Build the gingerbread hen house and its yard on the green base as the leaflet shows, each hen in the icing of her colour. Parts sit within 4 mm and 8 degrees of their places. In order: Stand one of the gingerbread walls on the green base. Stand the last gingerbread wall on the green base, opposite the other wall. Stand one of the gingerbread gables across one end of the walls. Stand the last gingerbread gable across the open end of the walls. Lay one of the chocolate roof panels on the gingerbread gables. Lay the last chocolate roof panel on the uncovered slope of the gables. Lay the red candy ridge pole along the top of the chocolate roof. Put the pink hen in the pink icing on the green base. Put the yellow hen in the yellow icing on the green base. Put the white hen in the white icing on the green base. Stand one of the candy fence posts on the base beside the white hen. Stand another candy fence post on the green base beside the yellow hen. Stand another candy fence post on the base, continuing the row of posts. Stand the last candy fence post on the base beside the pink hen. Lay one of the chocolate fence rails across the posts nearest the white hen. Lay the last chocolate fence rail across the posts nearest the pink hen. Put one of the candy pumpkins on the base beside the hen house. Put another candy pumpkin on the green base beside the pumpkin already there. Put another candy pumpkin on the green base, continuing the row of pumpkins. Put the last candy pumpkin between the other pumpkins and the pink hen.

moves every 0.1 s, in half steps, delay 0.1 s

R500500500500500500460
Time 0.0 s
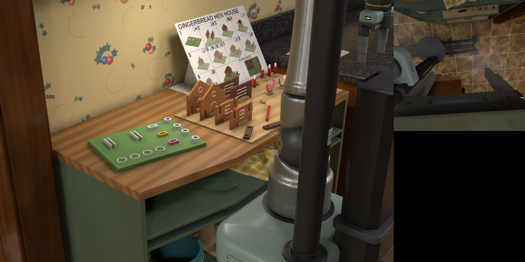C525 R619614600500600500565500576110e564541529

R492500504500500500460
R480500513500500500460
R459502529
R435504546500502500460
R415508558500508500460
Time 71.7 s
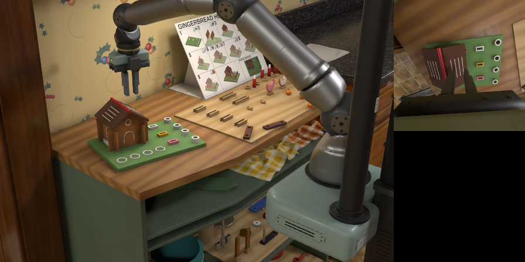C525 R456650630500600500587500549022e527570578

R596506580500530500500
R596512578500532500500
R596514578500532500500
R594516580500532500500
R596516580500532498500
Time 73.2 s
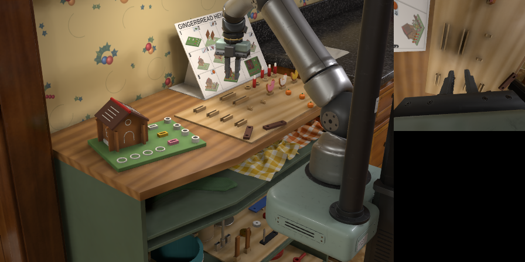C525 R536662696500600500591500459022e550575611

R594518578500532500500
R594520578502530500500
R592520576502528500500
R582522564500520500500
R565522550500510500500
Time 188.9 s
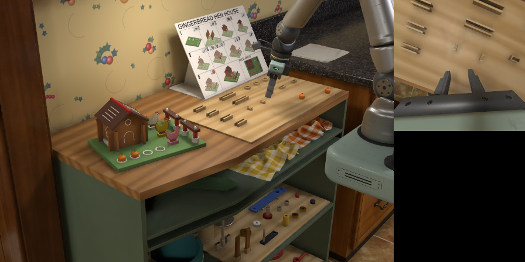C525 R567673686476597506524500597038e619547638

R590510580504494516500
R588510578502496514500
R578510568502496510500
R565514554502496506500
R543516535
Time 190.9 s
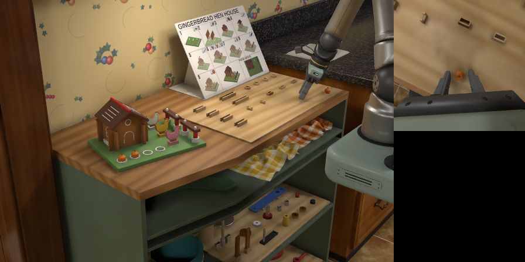C525 R595686711463593507518500598023e637557660

R500500500
hold
R500498500
R500490500500500500494
R500482500
R500474500
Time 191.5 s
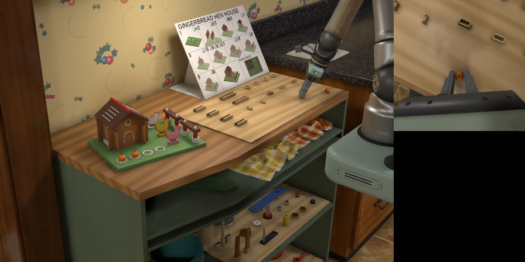C525 R596684711463593507518500598020e637555658

R500472500
R500482500
hold
hold
hold
R490494492
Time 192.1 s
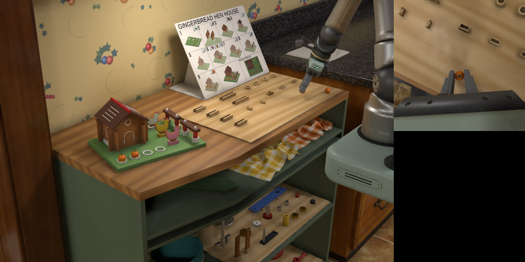C525 R596680711463593507518500598020e636553655

R477486481
R455482461500500496500
R437482444498500492500
R422484430496500488500
R418484424496500484500
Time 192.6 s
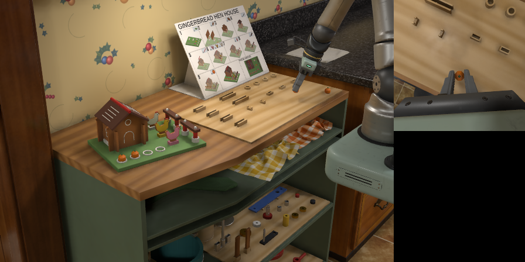C525 R584676701467594506518500598020e627549646

R416486424498500482500
R414488424498500482500
R414488424496502482500
R414488424496502484500
R414488422498500488500
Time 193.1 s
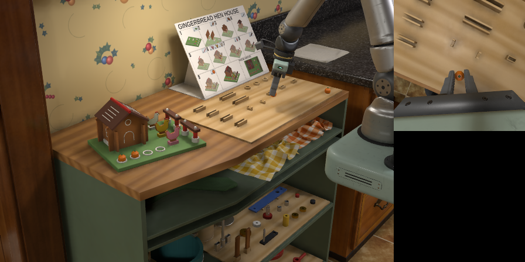C525 R560672680483599503519500598020e611548633

R414488422498500490500
R414488424498500492500
R412488424498500494500e453512467
R412488424
R410490422
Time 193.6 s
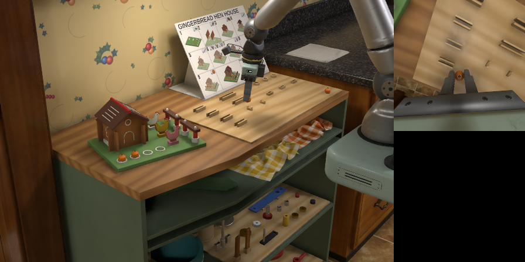C525 R536669658492600501519500598020e598550623

R410488424
R410488424500502504500
R410488424502502508500
R408488424502500510500
R406488424502500514500
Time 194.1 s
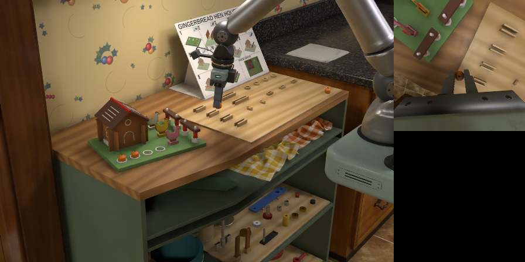C525 R511666637489599503520500598020e588555615

R408488426502500516500
R408488426502500518500
R406494424502500518500
R406502424505500520500
R408512426505500520500
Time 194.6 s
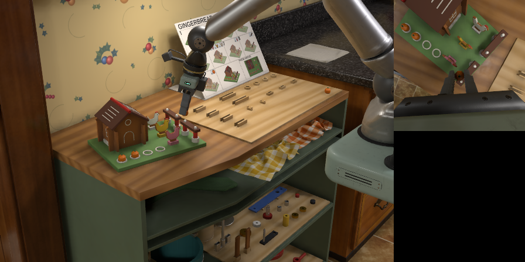C525 R485663616474596505520500598020e577562605

R412530432502500516500
R420550442502500512500
R445564457
R469566473500500504500
R488552490
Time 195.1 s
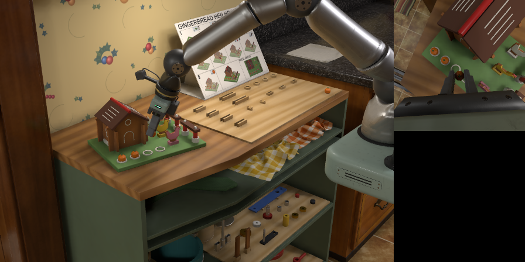C525 R465675600464593508520500598020e564577596

R498534498
R502516500
hold
hold
hold
R496504500
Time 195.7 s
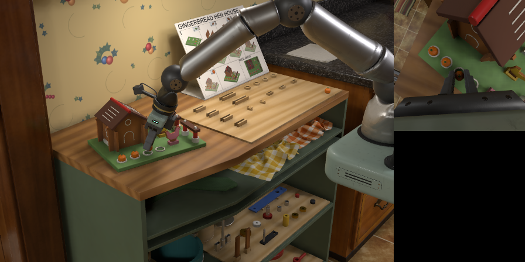C525 R464682599463593507520500598020e562579596

R494510500
R496514500
R498512500
R500508500
R500504500500500500510
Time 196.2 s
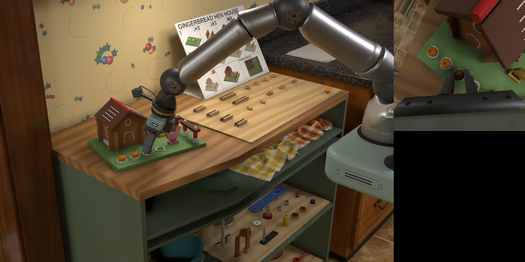C525 R463684599463593507520500598020e561581596

hold
hold
hold
R500498500
R500484500
R502468502
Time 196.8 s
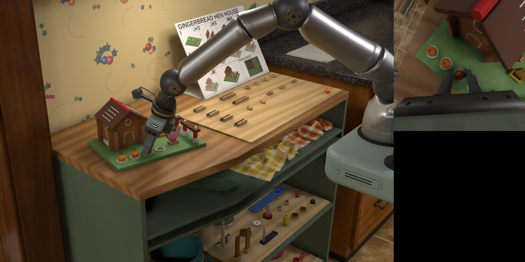C525 R463683599463593507520500598030e561581596

R518446516
R537434531500500498500
R563440550500498496500
R584462564500496492508
R594480572498496488500
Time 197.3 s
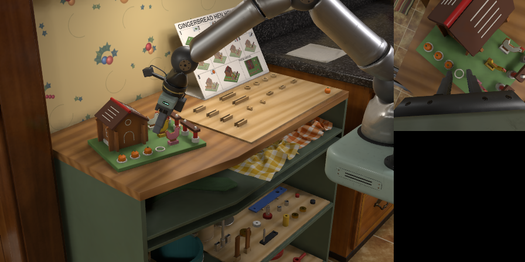C525 R477669610466594507519500598038e573566603

R596492574498496486500
R596500574498496484500
R596504574498496484500
R596506574498494486500e543472535
R596506576498494488500
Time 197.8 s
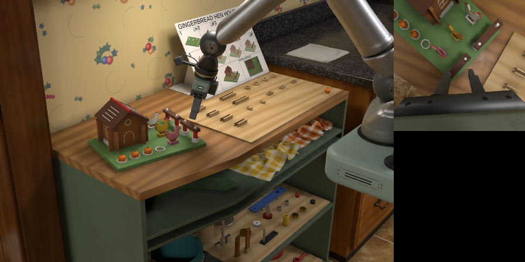C525 R503668630478597504514500599038e587556615

R596506576500496490500
R596508576500496490500
R594506574500494492500
R594506574500494494500
R594506574500496494500
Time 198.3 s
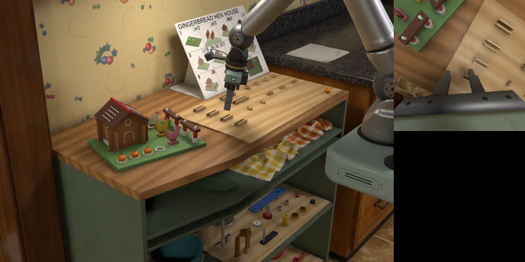C525 R530670651485599502509499600038e599550624

R594506576500496496500
R594504576500494496500
R594506574500494498500
R592506574500496500500
R592506576500496500500
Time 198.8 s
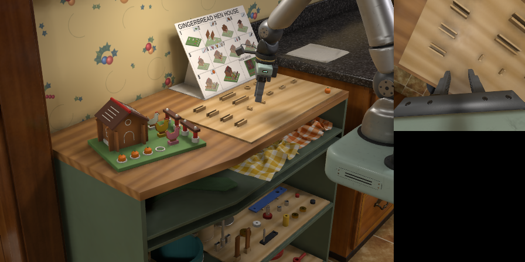C525 R556672672486599501504499600038e611547632

R592504576500494500500
R592504574500494502500
R592506574500496502500
R592506576500496502500
R592506576500494504500
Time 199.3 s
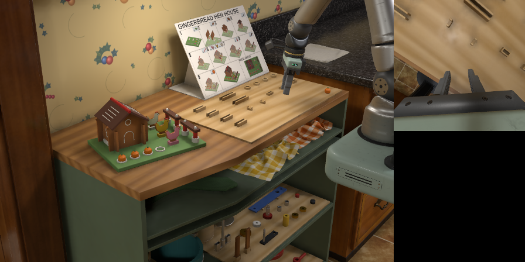C525 R582673693484599500499500600038e622548641

R592506574500494504500
R592506574500494504500
R590506574500496504500
R592508574500496504500e531520543
R588510572500496502500
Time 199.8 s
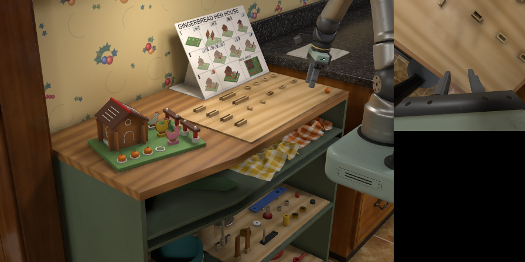C525 R607675713480598499494500600038e632552653

R578514562
R565514548500498500500
R543514533
R523514519
R508508508
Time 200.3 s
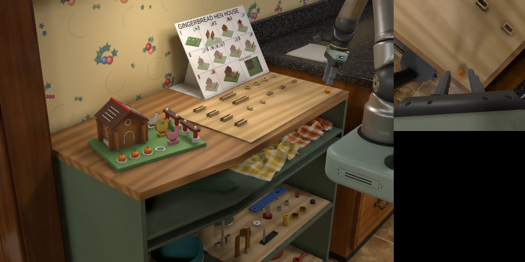C525 R622679725479598498492501600038e638558662

R502502502
hold
hold
R502508500
R504516500
R504526500
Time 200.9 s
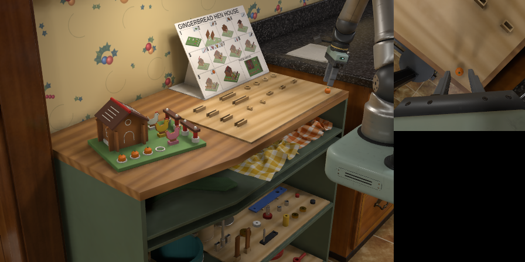C525 R623680725480598498492500600038e638559663

R502530500
R500526500
R498518500
hold
hold
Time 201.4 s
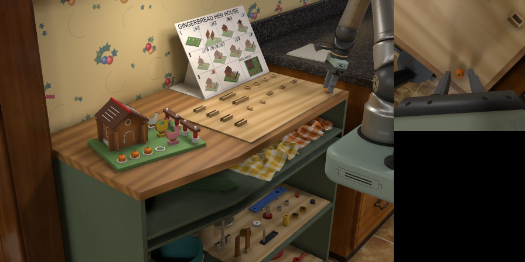C525 R623686725480598498492500600038e639561666

R500500500500500502476
R500500500
hold
hold
R500498500
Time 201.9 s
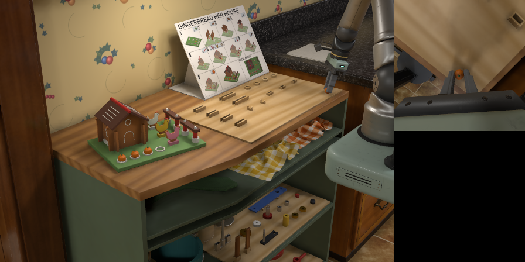C525 R623686725479598498492500600020e639561667

R500490500500500500493
R500482500500500500504
R500474500
R500472500
R500482500
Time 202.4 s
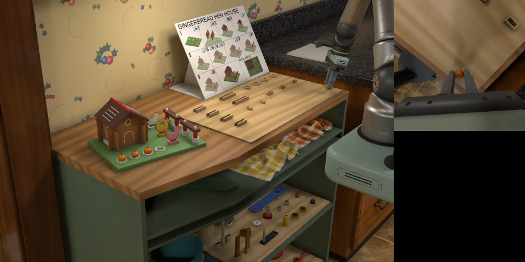C525 R623681725479598498492500600020e639559663

hold
hold
hold
R490492492
R478482483
R453480461
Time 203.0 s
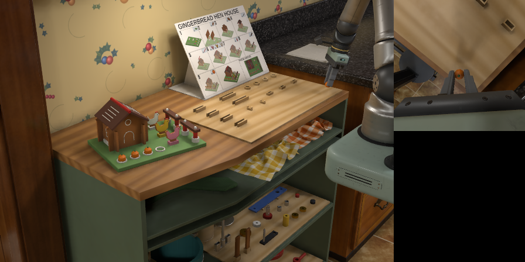C525 R622679724479598498492500600020e638557661

R429482444
R410484430500498498500
R404486424500496500500
R404488422500494500500
R404488422500494500500
